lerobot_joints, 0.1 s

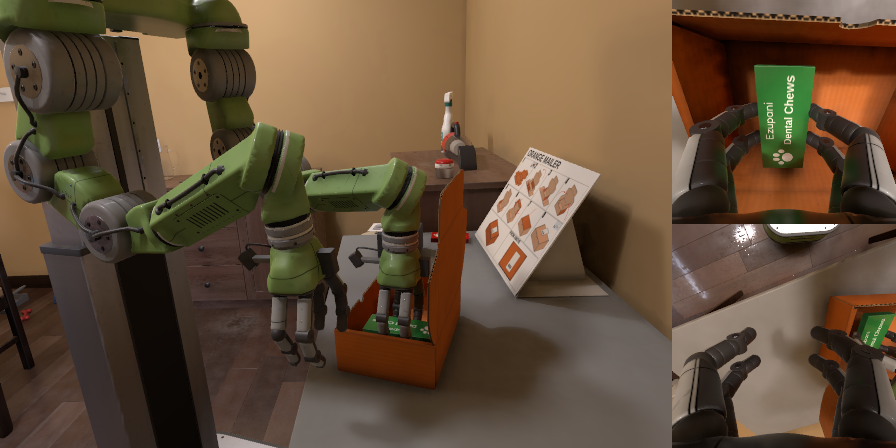R joints 6 -33 80 69 131 142 34, 455 -211 933, 11 10 -99, 5 99 10, 60, tips 19 -38 147, 18 38 146, -18 38 146, -18 -38 147. L joints -26 9 51 40 43 -124 -24, 527 -19 852, -1 1 -100, 5 100 1, 48, tips 19 31 146, 18 -32 146, -18 -32 146, -18 32 146. Torso joints 725. Base. Camera 685 -691 1255, -36 89 -29, 93 35 -7
{"right_j1.pos": 6.2, "right_j2.pos": -32.6, "right_j3.pos": 79.7, "right_j4.pos": 68.9, "right_j5.pos": 130.8, "right_j6.pos": 142.5, "right_j7.pos": 33.8, "right_grip.pos": 48, "right_thumb_x.pos": 18.7, "right_thumb_y.pos": -38.2, "right_thumb_z.pos": 146.9, "right_index_x.pos": 18.4, "right_index_y.pos": 37.8, "right_index_z.pos": 146.3, "right_middle_x.pos": -18.4, "right_middle_y.pos": 37.8, "right_middle_z.pos": 146.4, "right_ring_x.pos": -18.4, "right_ring_y.pos": -37.5, "right_ring_z.pos": 146.8, "left_j1.pos": -26.0, "left_j2.pos": 9.0, "left_j3.pos": 50.7, "left_j4.pos": 39.5, "left_j5.pos": 42.8, "left_j6.pos": -123.8, "left_j7.pos": -23.5, "left_grip.pos": 38, "left_thumb_x.pos": 18.7, "left_thumb_y.pos": 31.4, "left_thumb_z.pos": 145.6, "left_index_x.pos": 18.4, "left_index_y.pos": -32.5, "left_index_z.pos": 145.9, "left_middle_x.pos": -18.4, "left_middle_y.pos": -32.2, "left_middle_z.pos": 145.9, "left_ring_x.pos": -18.4, "left_ring_y.pos": 31.7, "left_ring_z.pos": 145.7, "t1.pos": 725.4, "forward.pos": 0.0, "left.pos": 0.0, "turn_left.pos": 0.0}

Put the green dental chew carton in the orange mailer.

{"right_j1.pos": 6.2, "right_j2.pos": -32.8, "right_j3.pos": 79.8, "right_j4.pos": 69.0, "right_j5.pos": 130.8, "right_j6.pos": 142.5, "right_j7.pos": 33.7, "right_grip.pos": 47, "right_thumb_x.pos": 18.6, "right_thumb_y.pos": -38.5, "right_thumb_z.pos": 146.4, "right_index_x.pos": 18.4, "right_index_y.pos": 37.3, "right_index_z.pos": 146.7, "right_middle_x.pos": -18.4, "right_middle_y.pos": 37.6, "right_middle_z.pos": 146.5, "right_ring_x.pos": -18.4, "right_ring_y.pos": -37.2, "right_ring_z.pos": 146.4, "left_j1.pos": -26.0, "left_j2.pos": 9.4, "left_j3.pos": 46.6, "left_j4.pos": 40.1, "left_j5.pos": 39.6, "left_j6.pos": -118.3, "left_j7.pos": -26.7, "left_grip.pos": 26, "left_thumb_x.pos": 18.6, "left_thumb_y.pos": -3.2, "left_thumb_z.pos": 131.5, "left_index_x.pos": 18.4, "left_index_y.pos": 15.1, "left_index_z.pos": 122.4, "left_middle_x.pos": -18.4, "left_middle_y.pos": 16.5, "left_middle_z.pos": 122.1, "left_ring_x.pos": -18.4, "left_ring_y.pos": -16.0, "left_ring_z.pos": 122.2, "t1.pos": 725.5, "forward.pos": 0.0, "left.pos": 0.1, "turn_left.pos": 0.0}
